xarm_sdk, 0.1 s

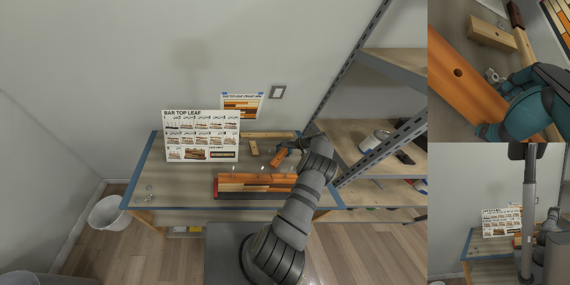R 552 -250 46, 0 0 -100, 69 72 0, 35, tips 13 15 104, 17 62 105, 4 62 105. Base. Head 0 47. Camera 20 158 713, 68 0 -73, 0 -100 0
arm.set_servo_cartesian([552.4, -250.4, 45.9, 179.9, -0.1, 136.2])
arm.set_gripper_position(364)
arm.move_thumb(12.8, 14.6, 104.3)
arm.move_index(17.3, 61.6, 105.4)
arm.move_middle(3.8, 61.9, 104.9)
base.move(0.0, 0.0, 0.0)
head.move(0.0, 46.9)

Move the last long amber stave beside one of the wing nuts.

arm.set_servo_cartesian([552.4, -249.6, 30.5, 179.9, -0.1, 136.2])
arm.set_gripper_position(211)
arm.move_thumb(14.6, 36.8, 99.3)
arm.move_index(16.9, 47.4, 102.2)
arm.move_middle(3.4, 54.0, 103.2)
base.move(0.0, -0.2, 0.0)
